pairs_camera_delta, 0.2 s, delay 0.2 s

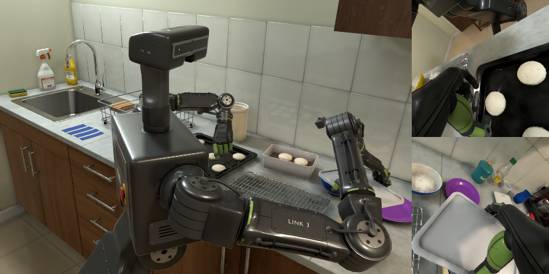R 422 139 970, -2 92 39, 95 -11 30, 96, tips 16 -26 115, 21 120 115, 4 120 117, -12 120 114, -28 112 97. L 56 82 1375, 7 93 37, 21 -38 90, 38, tips 15 -11 114, 15 -83 115, 6 -44 74, -10 -41 66, -21 -39 59. Base. Camera 1575, 3 -92 -40

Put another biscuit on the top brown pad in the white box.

R: position x=+0 y=+0 z=+0 thumb thumb_x=-3 thumb_y=+3 thumb_z=+1 index index_x=-1 index_y=-9 index_z=+4 middle middle_x=+0 middle_y=-6 middle_z=+2 ring ring_x=+0 ring_y=-5 ring_z=+2 little little_x=+0 little_y=+0 little_z=+0 | L: position x=-3 y=+13 z=+6 rotation rx=+0.0 ry=-0.1 rz=+0.0 grip=+1 thumb thumb_x=+0 thumb_y=+0 thumb_z=+0 index index_x=+0 index_y=+0 index_z=+0 middle middle_x=+0 middle_y=+0 middle_z=+0 ring ring_x=+0 ring_y=+0 ring_z=-1 little little_x=+0 little_y=+0 little_z=+0 | base forward=+0 left=+0 turn_left=+0.0
